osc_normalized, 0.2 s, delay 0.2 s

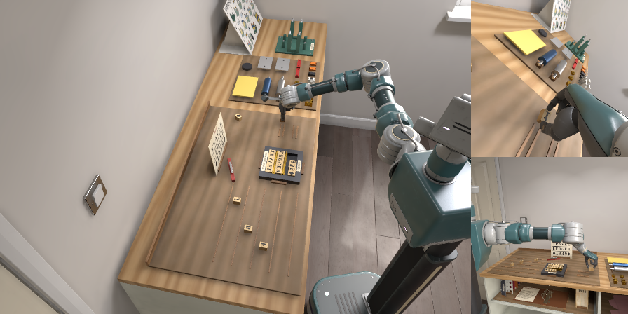R 261 -701 910, -1 0 -100, -21 -98 0, 13, tips 15 26 124, 15 65 125, 6 44 71, -10 40 62, -21 39 56. Base. Camera 623 488 2030, -8 -65 -75, -99 14 -2

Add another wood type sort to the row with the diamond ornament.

[0.004, 0.102, 0.052, 0.099, 0.007, 0.478, 1.00, 0.000, 0.000, 0.000, 0.000, 0.000, 0.000, 0.000, 0.000, -0.013, 0.001, 0.006, -0.006, 0.000, 0.000, 0.000, 0.000, 0.000, 0.000]
